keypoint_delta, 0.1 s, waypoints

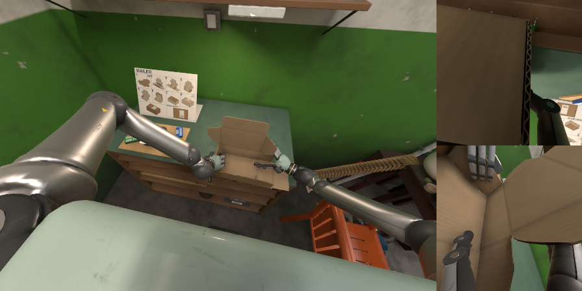R 226 651 411, -77 12 62, 20 -89 42, 126, tips 0 -75 145, 23 74 147, 0 74 147, -23 74 147. L -10 689 409, 22 72 66, -97 9 22, 18, tips 0 14 142, 23 -24 147, 0 -21 147, -23 -18 146. Base. Head 11 54. Camera 1532, 0 81 58, 100 0 0

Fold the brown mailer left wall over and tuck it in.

R501507497504506497497507501t500478488i500499500m500500500r500500500 L498498501514499496486502503t500489496i500512496m500511497r500507498 B500500500 E497500
